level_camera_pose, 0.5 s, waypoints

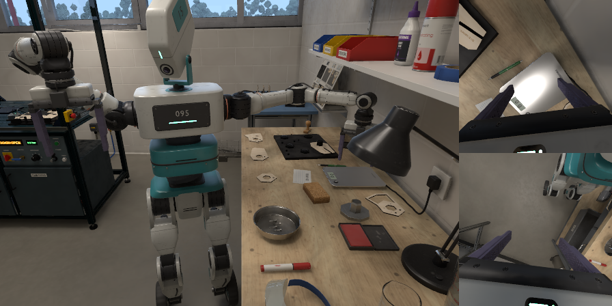R -413 285 686, 0 100 0, 97 0 23, 128. L 534 528 1081, 0 100 0, 86 0 -52, 118. Base. Camera 592, -1 41 91, 100 2 0
R397571421500600500597500523128 L633632520500600500586500448118 B500500500

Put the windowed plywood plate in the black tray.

L639638474500600500600500503118
